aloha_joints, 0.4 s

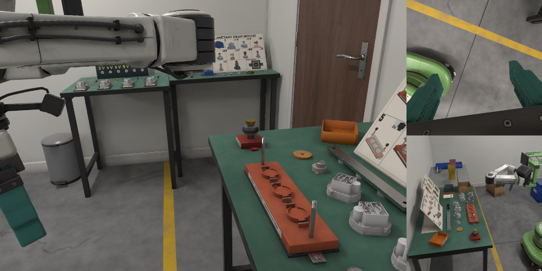R joints 5 90 83 138 -87 -101 5, 458 -255 171, 18 -4 -98, 53 -84 13, 94. Torso joints 366. Base. Camera 675 -623 411, 7 93 -36, 99 -9 -4
[0.091, 1.576, 1.457, 2.405, -1.517, -1.767, 0.092, 1.00, 0.366, 0.000, 0.000, 0.000]

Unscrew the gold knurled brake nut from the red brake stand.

[0.091, 1.568, 1.469, 2.406, -1.503, -1.764, 0.092, 1.00, 0.380, 0.000, 0.000, 0.000]
